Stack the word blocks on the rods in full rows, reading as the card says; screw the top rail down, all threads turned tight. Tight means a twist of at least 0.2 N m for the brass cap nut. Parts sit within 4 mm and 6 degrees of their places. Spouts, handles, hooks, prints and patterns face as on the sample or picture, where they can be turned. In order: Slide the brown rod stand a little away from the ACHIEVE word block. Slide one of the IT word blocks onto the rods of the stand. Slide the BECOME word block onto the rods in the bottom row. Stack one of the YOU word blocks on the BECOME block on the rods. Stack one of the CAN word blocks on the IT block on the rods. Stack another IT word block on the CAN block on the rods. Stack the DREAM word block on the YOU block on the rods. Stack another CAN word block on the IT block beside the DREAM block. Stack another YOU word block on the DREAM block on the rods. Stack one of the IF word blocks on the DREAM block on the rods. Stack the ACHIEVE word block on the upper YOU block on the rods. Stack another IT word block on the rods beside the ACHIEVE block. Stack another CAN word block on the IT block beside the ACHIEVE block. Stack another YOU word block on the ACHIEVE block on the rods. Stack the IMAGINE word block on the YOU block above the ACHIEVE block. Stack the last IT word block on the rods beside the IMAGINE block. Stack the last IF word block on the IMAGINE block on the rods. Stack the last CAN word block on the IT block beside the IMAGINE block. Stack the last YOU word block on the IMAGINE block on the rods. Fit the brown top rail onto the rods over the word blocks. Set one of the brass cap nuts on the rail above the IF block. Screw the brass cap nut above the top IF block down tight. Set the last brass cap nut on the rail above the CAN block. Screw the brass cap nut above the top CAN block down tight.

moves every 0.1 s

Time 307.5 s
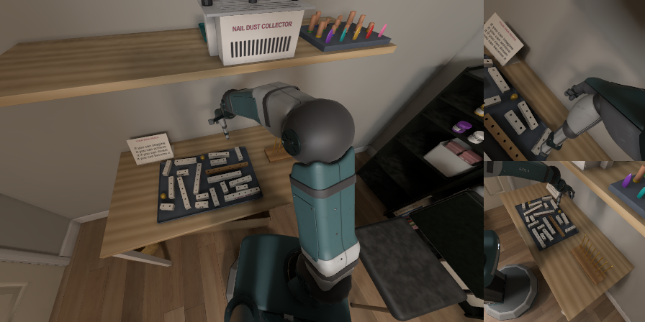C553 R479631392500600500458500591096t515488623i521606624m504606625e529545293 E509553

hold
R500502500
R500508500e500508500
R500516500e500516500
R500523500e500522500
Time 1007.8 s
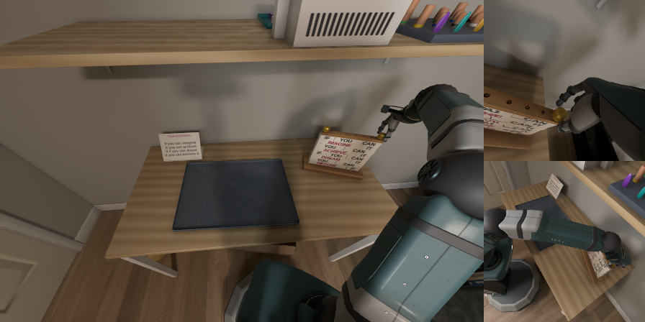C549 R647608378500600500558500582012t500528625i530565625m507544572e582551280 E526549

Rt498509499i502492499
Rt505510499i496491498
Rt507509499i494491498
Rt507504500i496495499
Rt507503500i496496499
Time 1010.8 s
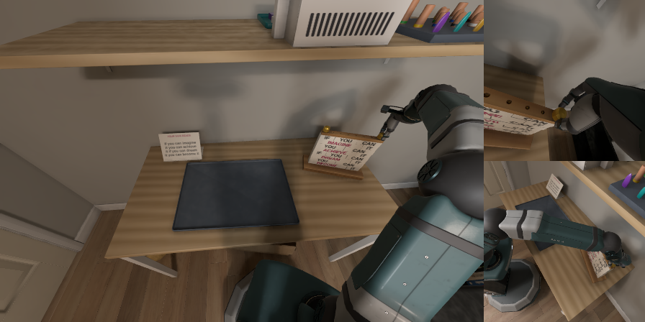C549 R647609378500600500558500582010t510529625i518564625m507544572e582551280 E526549

Rt509508498
Rt505500500i498501500
Rt503497500i499504500
Rt502496500i499505500
Rt498497500i502504500
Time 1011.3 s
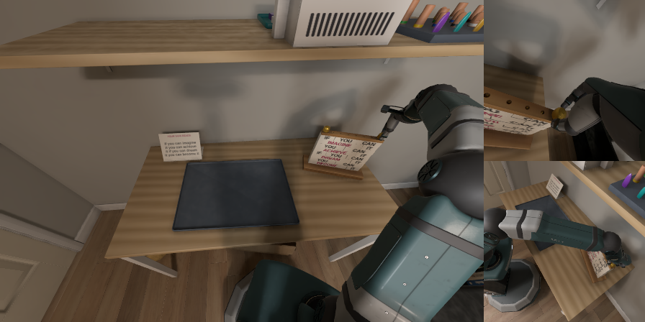C549 R647608378500600500558500582016t516525625i515568625m507544572e582551280 E526549

Rt490500500i509500500
Rt485504500i515496500
Rt485508500i515492500
Rt492508500i508492500
Rt500509499i500492499
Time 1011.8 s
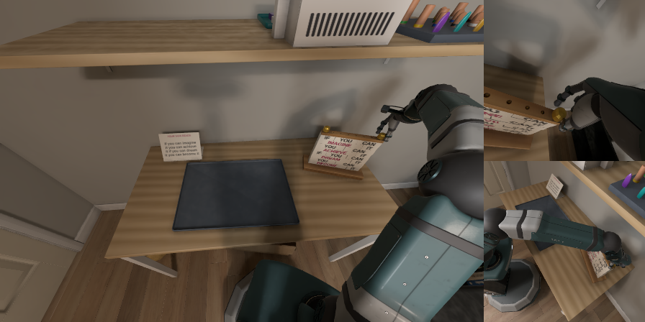C549 R647608378500600500558500582007t499532625i532561625m507544572e582551280 E526549

Rt506510499i495491498
Rt507508499i495492498
Rt507504500i496495499
R500500500t507503500i496496499
Rt508503499i495497498
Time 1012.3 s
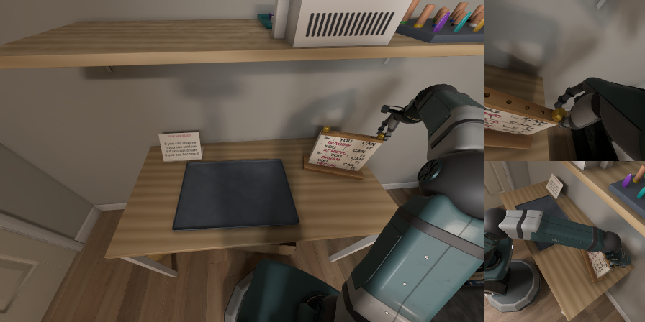C549 R647608378500600500558500582003t502534625i528559625m507544572e582551280 E526549

Rt510503499i494497498
Rt511503499i493497498
Rt512504498i493496498
Rt511506498i493495498
Rt510507498
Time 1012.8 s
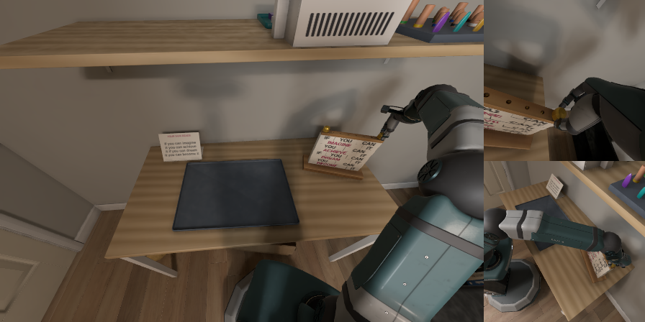C549 R647609378500600500558500582011t512529625i517564625m507544572e582551280 E526549

hold
Rt504498500i498503500
Rt503496500i499505500
Rt501496500i500505500
Rt493498500i506502500
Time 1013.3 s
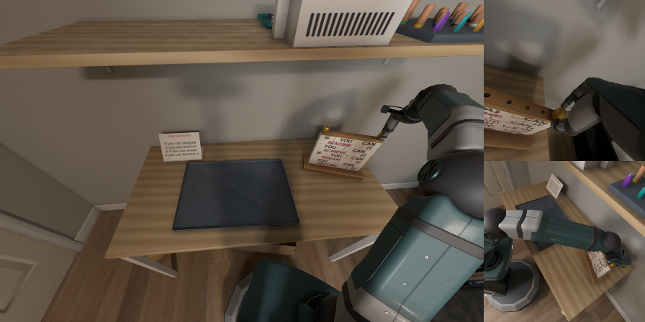C549 R647608378500600500558500582017t516525625i515569625m507544572e582551280 E526549

Rt486502500i513498500
Rt483507500i515493500
Rt489509500i511492500
Rt497509499i503492499
Rt504509499i497492499
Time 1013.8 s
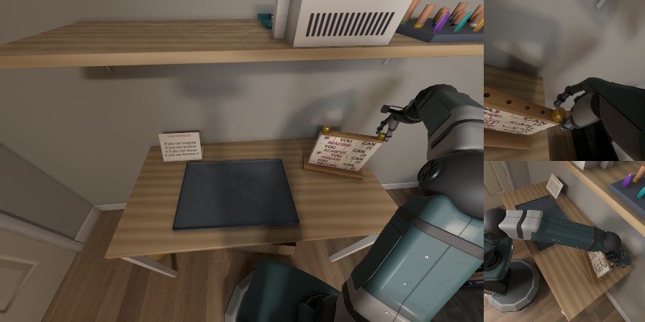C549 R647608378500600500558500582003t499534625i531560625m507544572e582551280 E526549

Rt507509499i494491498
Rt507504500i496495499
Rt507503500i496496499
Rt508503499i496496498
Rt509503499i494497498
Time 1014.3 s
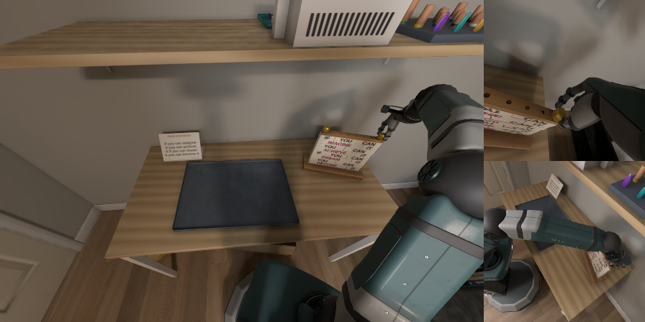C549 R647608378500600500558500582003t502534625i527560625m507544572e582551280 E526549

Rt510503499i493497498
Rt511504499i493496498
Rt511505498i493495498
Rt511507498i495494498
Rt509508498
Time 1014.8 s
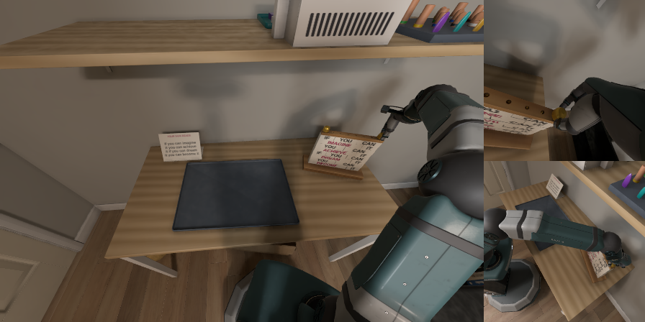C549 R647609378500600500558500582011t512529625i517564625m507544572e582551280 E526549

Rt505499500i498502500
Rt504496500i499505500
Rt502496500i499505500
Rt497497500i504503500
Rt488501500i510499500
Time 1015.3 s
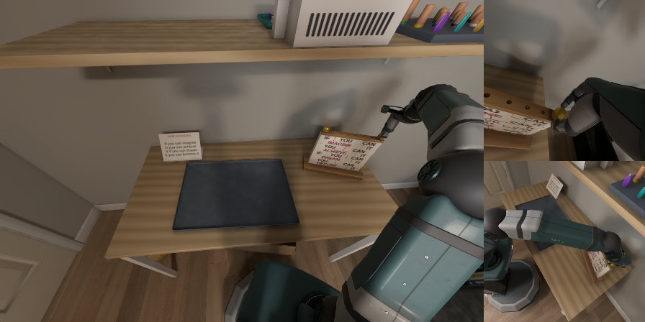C549 R647608378500600500558500582018t514524625i517569625m507544572e582551280 E526549

Rt484505500i515495500
Rt485508500i513493500
Rt493509500i506492500
Rt501509499i499492499
Rt507510499i495491498
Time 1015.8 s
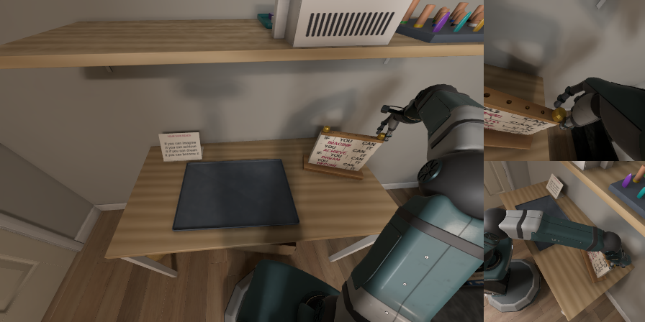C549 R647608378500600500558500582002t500535625i530559625m507544572e582551280 E526549

Rt508506499
R500500500i496495499
Rt508503500i496496499
Rt509503499i495497498
Rt510503499i494497498
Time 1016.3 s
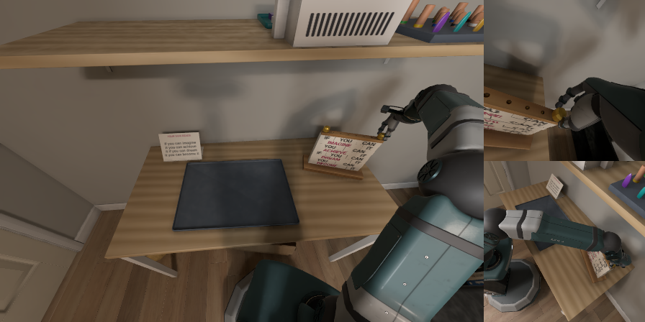C549 R647609378500600500558500582005t504533624i526561625m507544572e582551280 E526549

Rt511503499i493497498
Rt512505498i493496498
Rt511506498i493495498
Rt510507498
Rt506500500i497501500
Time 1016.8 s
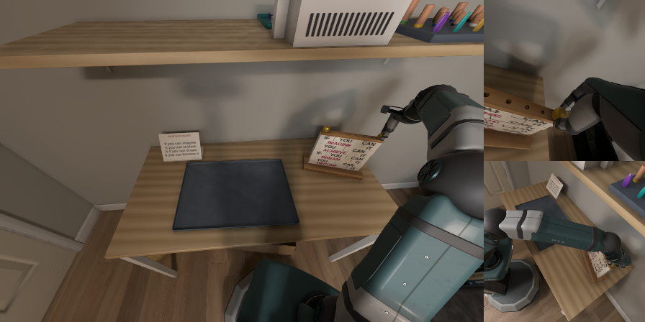C549 R647609378500600500558500582011t514528625i515564625m507544572e582551280 E526549

Rt504497500i499503500
Rt503496500i499505500
Rt499497500i501504500
Rt492499500i508501500
Rt485503500i514497500
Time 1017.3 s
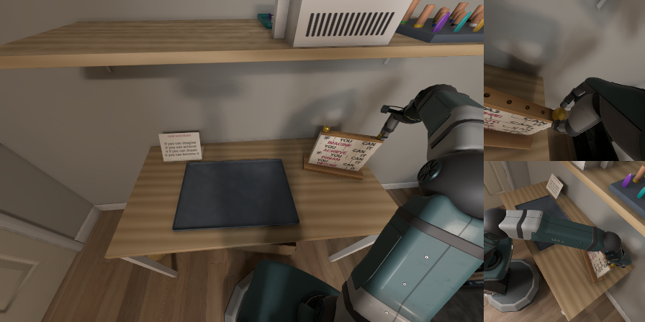C549 R647609378500600500558500582017t512525625i520569625m507544572e582551280 E526549

Rt484507500i515493500
Rt490508500i510492500
Rt498509499i502492499
Rt505510499i496491498
Rt507509499i494491498
